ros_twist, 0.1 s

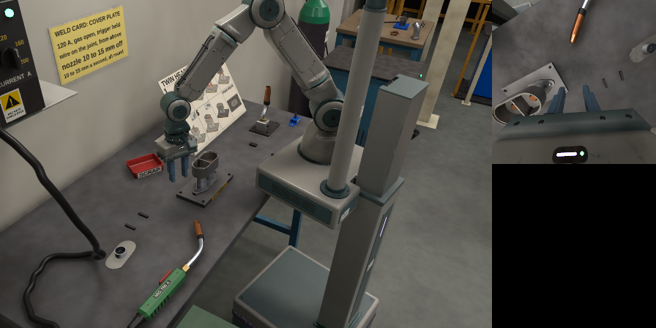R 309 419 131, -5 6 -100, 16 99 5, 34. Base. Camera -457 1079 892, 50 -64 -58, -77 -64 5

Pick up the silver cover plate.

twist: {linear: {x: -0.022, y: 0.224, z: -0.055}, angular: {x: 0.06, y: 0.15, z: -0.62}}
gripper: {position: 0.056}
cmd_vel: {linear: {x: 0.000, y: 0.000}, angular: {z: 0.00}}
